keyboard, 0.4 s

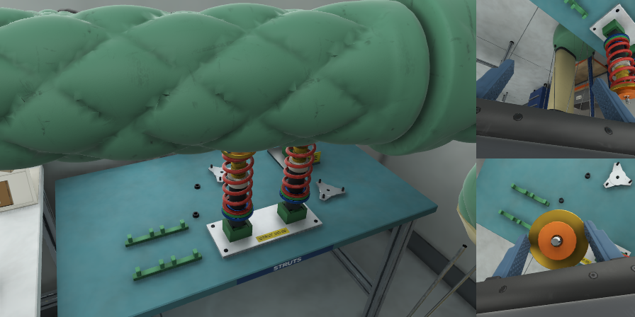R 6 422 719, -45 86 22, 45 0 89, 76. L -246 360 637, 38 86 -34, 67 0 75, 110. Camera 744, 1 55 83, 100 -2 0

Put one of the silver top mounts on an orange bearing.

R> d50 r20 s18 z34
